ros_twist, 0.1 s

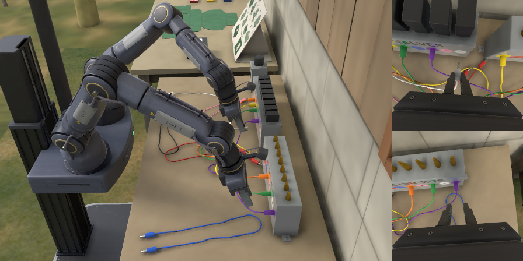R 589 -402 934, 34 0 -94, 0 -100 0, 27. L 598 -13 896, 35 0 -94, 0 -100 0, 12. Base. Camera 504 -1188 1741, -5 81 -59, 100 3 -4

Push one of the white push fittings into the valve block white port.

right_twist: {linear: {x: 0.000, y: 0.000, z: 0.000}, angular: {x: 0.00, y: 0.00, z: 0.00}}
right_gripper: {position: 0.027}
left_twist: {linear: {x: 0.032, y: -0.003, z: -0.057}, angular: {x: 0.00, y: 0.00, z: 0.00}}
left_gripper: {position: 0.000}
cmd_vel: {linear: {x: 0.000, y: 0.000}, angular: {z: 0.00}}
